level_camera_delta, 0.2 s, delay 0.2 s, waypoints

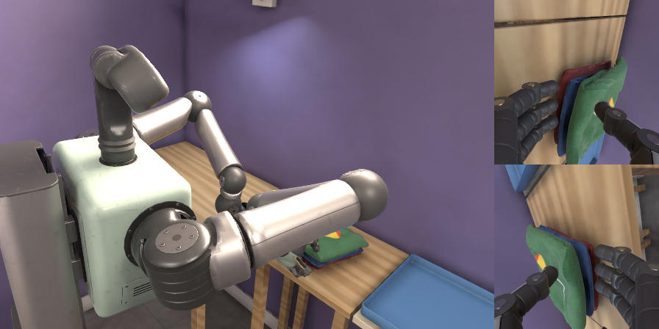R 225 709 883, 63 61 49, -54 79 -28, 41, tips 0 -30 145, 23 29 147, 0 29 147, -23 28 147. L 142 711 1013, 69 61 39, 48 -79 39, 41, tips 0 30 145, 23 -29 146, 0 -29 147, -23 -28 147. Base. Camera 788, 3 43 90, 100 -6 0

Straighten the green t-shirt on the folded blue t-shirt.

R497471486490499516501t500501500i500499500m500499500r500500500 L486472502490501516501t500500500i500500500m500499500r500500500 B500501500
